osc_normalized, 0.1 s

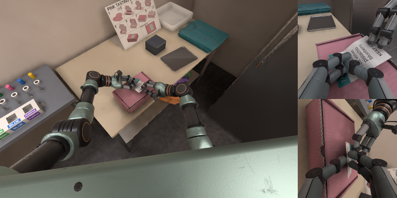R 542 -40 106, 47 75 -47, 42 28 87, 2, tips 0 -10 144, 12 9 146, -12 10 147. L 602 14 89, 15 -87 -47, -99 -16 -2, 0, tips 0 -1 142, 12 0 145, -12 5 141. Base. Camera 114 -9 747, 49 -6 -87, -13 -99 0

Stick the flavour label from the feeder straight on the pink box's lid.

[0.004, 0.001, -0.002, 0.000, 0.000, 0.000, 0.96, 0.000, -0.007, 0.000, 0.000, 0.000, 0.000, 0.000, 0.000, 0.000, 0.000, 0.000, 0.000, 0.000, 0.000, 0.000, 1.00, 0.000, 0.000, 0.000, 0.000, 0.000, 0.000, 0.000, 0.000, 0.000, 0.000, 0.000, 0.000]
